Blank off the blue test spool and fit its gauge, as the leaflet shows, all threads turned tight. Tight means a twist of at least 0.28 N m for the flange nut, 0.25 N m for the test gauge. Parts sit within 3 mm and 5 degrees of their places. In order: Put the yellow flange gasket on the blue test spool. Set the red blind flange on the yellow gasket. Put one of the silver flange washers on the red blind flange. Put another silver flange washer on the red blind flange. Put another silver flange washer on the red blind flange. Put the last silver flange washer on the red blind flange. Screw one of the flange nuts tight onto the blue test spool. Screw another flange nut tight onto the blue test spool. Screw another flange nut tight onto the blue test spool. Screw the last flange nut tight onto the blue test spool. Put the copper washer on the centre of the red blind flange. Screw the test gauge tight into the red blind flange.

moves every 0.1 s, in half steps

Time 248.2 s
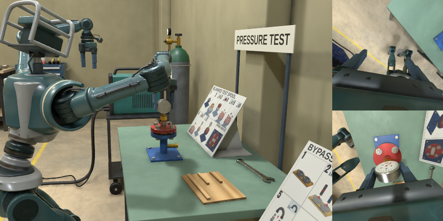C512 R499573597501600499595500531062e492530524 L399534677501600500566499425110e328498661

hold
hold
hold
R500500500500474500500
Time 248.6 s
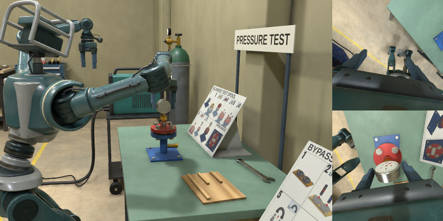C512 R499573597500600500595500533077e492531524 L399534677501600500566499425110e328498661

R500500500500430500500e500500500
R500500500500400500500
R500498500500388498500
R500500500500386498500
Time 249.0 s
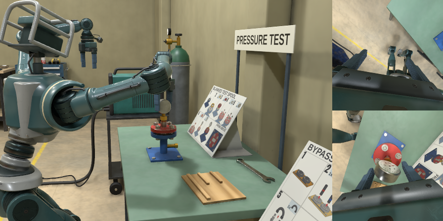C512 R499573597500600500549500587077e493532524 L399534677501600500566499425110e328498661

R500500500500386498500
R500500500500386500500
R500500500500384500500
R500500500500386498500e502506500
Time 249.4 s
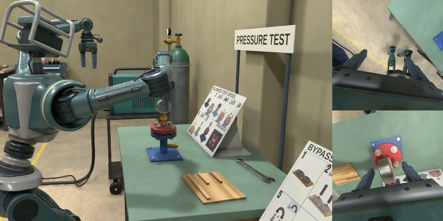C512 R499573597500600500470500595077e494535524 L399534677501600500566499425110e328498661

R500500500500386498500
R500500500500384498500
R500502500500386500500
R500500500500386500500
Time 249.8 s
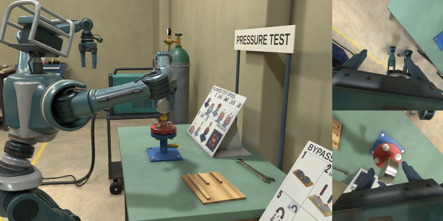C512 R499573597500600500409500541077e494537525 L399534677501600500566499425110e328498661

R500500500500386498500e500504500
R500500500500400498500
R500500500500426500500
R502500500500452500500
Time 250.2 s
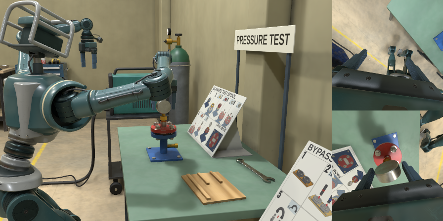C512 R499573597500600500402500478077e494538525 L399534677501600500566499425110e328498661

R500500500500472500500
R500500500500486500500
hold
R500500500
hold
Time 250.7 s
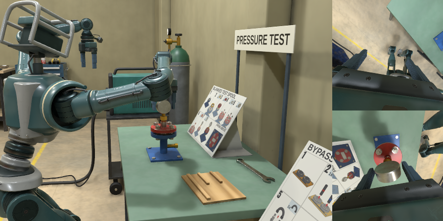C512 R499573597500600500405500469077e494538525 L399534677501600500566499425110e328498661

R500500500500500500476
R500500500
hold
hold
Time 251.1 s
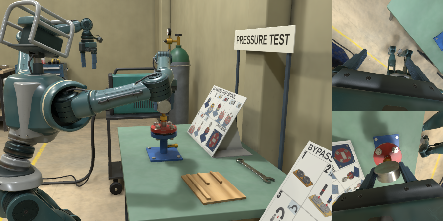C512 R499573597500600500405500469062e494538525 L399534677501600500566499425110e328498661

hold
hold
R500500500500524500500
R500500500500566500500
R500500500500596500500
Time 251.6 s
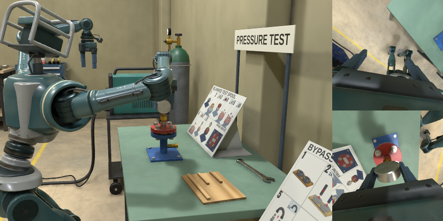C512 R499573597500600500401500489062e494538525 L399534677501600500566499425110e328498661

R500500500500608502500
R500500500500608502500e496484496
R500500500500608502500
R500500500500608502500
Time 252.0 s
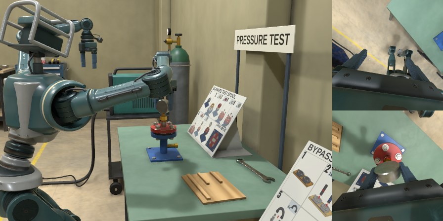C512 R499573597501600499422501562062e494535524 L399533677501600500566499425110e328498661

R500500500502608502500
R500500500502608502500
R500500500502610502500
R500500500502608502500
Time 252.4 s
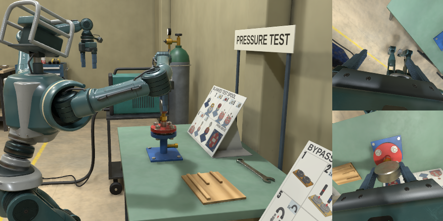C512 R499573597501600499489501599062e493534524 L399534677501600500566499425110e328498661

R500500500502608502500
R500500500504608502500e497488494
R500500500504610502500
R500500500504608502500
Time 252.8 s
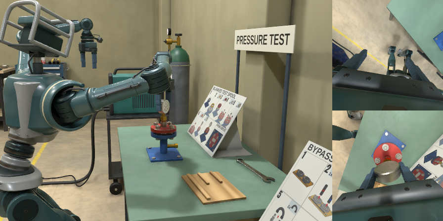C512 R499573597500600499563501578062e493532524 L399534678501600500566499425110e328498661

R500500500504608502500
R500500500504584500500
R500500500502544500500
hold
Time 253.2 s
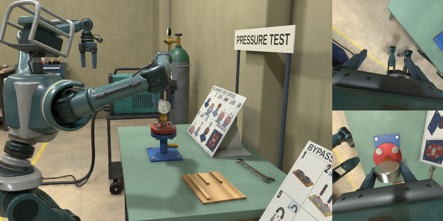C512 R499574597500600499595500531062e492531524 L399534678501600500566499425110e328498661

hold
R500500500502500500515
hold
hold
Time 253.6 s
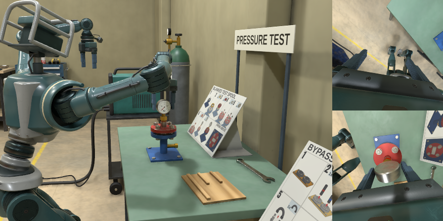C512 R499573597500600499595500530077e492531524 L399534677501600500566499425110e328498661

hold
R500500500500492500500
R500500500500452500500
R500500500500412500500e502506502
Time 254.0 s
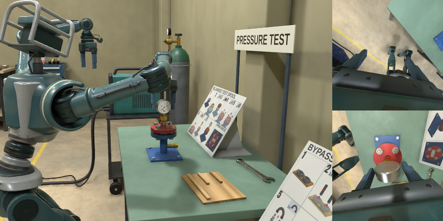C512 R499573597500600500590500543077e493531524 L399534677501600500566499425110e328498661

R500500500500392498500
R500500500500386498500
R500500500500384500500
R502500500500386500500
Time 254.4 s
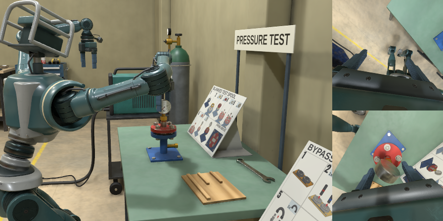C512 R499573597500600500531500595077e493534524 L399534677501600500566499425110e328498661

R500500500500386498500e502506502
R500500500500384498500
R500500500500386498500
R500500500500386500500
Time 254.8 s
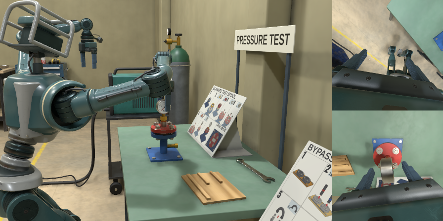C512 R499573597500600500451500587077e494535524 L399534677501600500566499425110e328498661

R500500500500386500500
R500500500500386500500e502506502
R500502500500386498500
R500500500500390498500
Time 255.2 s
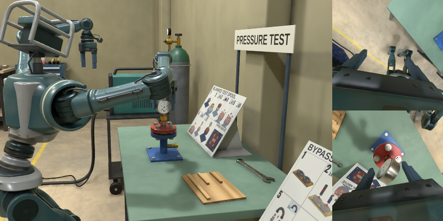C512 R499574597500600500403500522077e494537525 L399533677501600500566499425110e328498661

R500500500500412500500
R500500500500438500500
R500500500500464500500
R500500500500480500500
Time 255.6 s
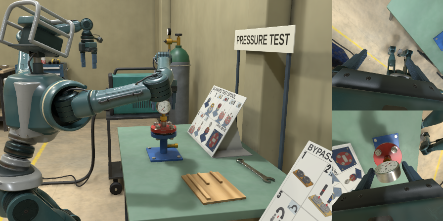C512 R499573597500600500403500474077e495539525 L399534677501600500566499425110e328498661

R500500502500490500500
hold
R500500500
R500500498500502500476
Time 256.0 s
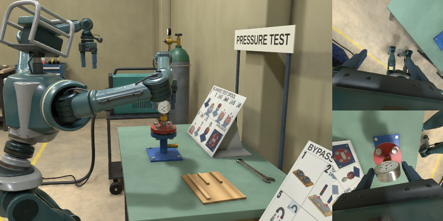C512 R499574597500600500405500469077e495539525 L399534677501600500566499425110e328498661

hold
R500500500500500500500
hold
hold
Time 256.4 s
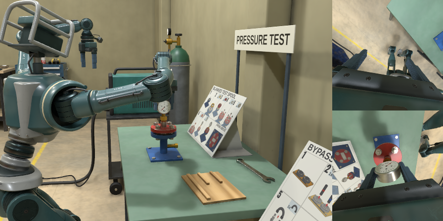C512 R499574597500600500405500470062e495539525 L399534677501600500566499425110e328498661

hold
R500500500500508500500
R500500500500544500500e498492498
R500500500500582500500
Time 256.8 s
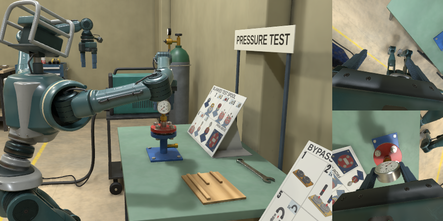C512 R499574597500600500400500490062e495538525 L399534677501600500566499425110e328498661

R500500500500602500500
R500500500500608502500
R500500502500608502500e496488498
R500500502500608502500
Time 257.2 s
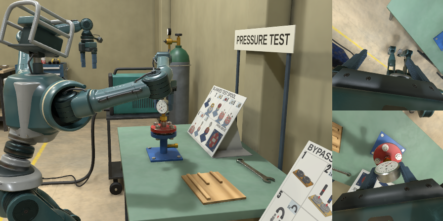C512 R499574597501600499422501563062e494536525 L399534677501600500566499425110e328498661

R500500500502608502500
R500500500502608502500
R500500500502608502500
R500500500502608502500
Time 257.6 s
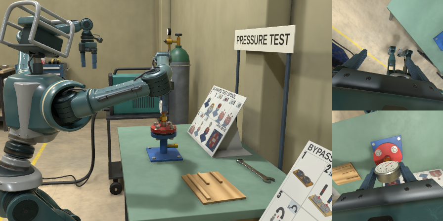C512 R499574597501600499489501599062e494535524 L399534677501600500566499425110e328498661

R500500500502610502500e496486496
R500500500502608502500
R500500500504608502500
R500500500504608502500
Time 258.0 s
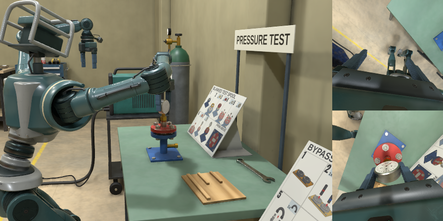C512 R499574597500600499563501577062e493532524 L399534678501600500566499425110e328498661

R500500500504608502500
R500500500504600500500
R500500500502566500500
hold
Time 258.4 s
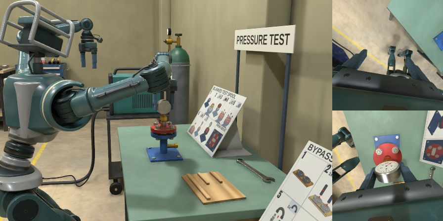C512 R499574597500600499595500531062e492531524 L399534677501600500566499425110e328498661

R500500500502504500500
hold
R500500500502500500515
hold
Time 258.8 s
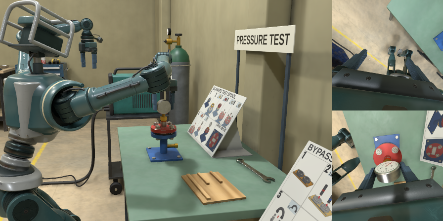C512 R499574597500600499595500530071e492531524 L399534677501600500566499425110e328498661

hold
hold
R500500500500492500500
R500500500500454500500
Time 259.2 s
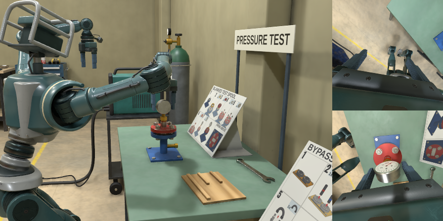C512 R499574597500600500594500535077e492531524 L399534677501600500566499425110e328498661

R500500500500412500500e502506500
R500500500500390500500
R500500500500388498500
R500500500500386498500
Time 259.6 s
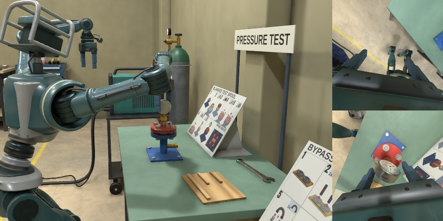C512 R499574597500600500541500591077e493533524 L399534677501600500566499425110e328498661

R500500500500386498500e502506500
R500500500500386500500
R500500500500384500500
R502500500500386500500
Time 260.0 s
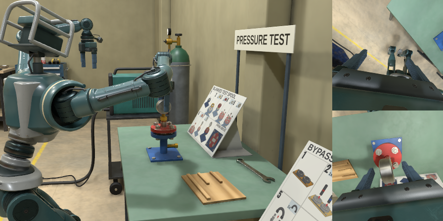C512 R499574597500600499460500592077e494535524 L399534677501600500566499425110e328498661

R502502500500386498500
R500500500500386498500
R498500500500386498500e500502500
R500500500500386500500
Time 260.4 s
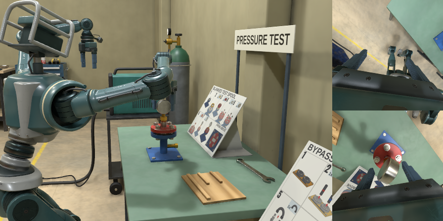C512 R499574597501600500405501532077e494537525 L399534677501600500566499425110e328498661

R500500500500390500500
R500500500500412500500
R500500500500438500500
R500500500500464500500
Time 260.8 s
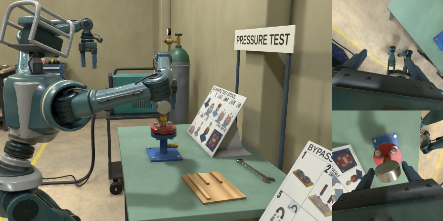C512 R499574597500600500403500476077e494538525 L399534677501600500566499425110e328498661

R500500500500480500500
R500500500500490500500
hold
hold
